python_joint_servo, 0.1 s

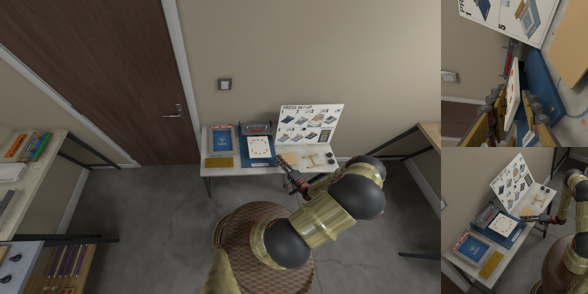R joints 53 57 52 75 -86 -84 73, 506 -175 919, 84 54 -10, 4 -24 -97, 28. Torso joints 424. Base. Camera 42 187 1898, 49 2 -87, 5 -100 0
arm.servo_j([0.927, 0.998, 0.901, 1.307, -1.492, -1.474, 1.281])
arm.gripper.move(0.028)
torso.move(0.424)
base.move(0.000, 0.000, 0.000)

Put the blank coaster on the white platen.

arm.servo_j([0.927, 0.879, 0.933, 1.363, -1.440, -1.360, 1.103])
arm.gripper.move(0.065)
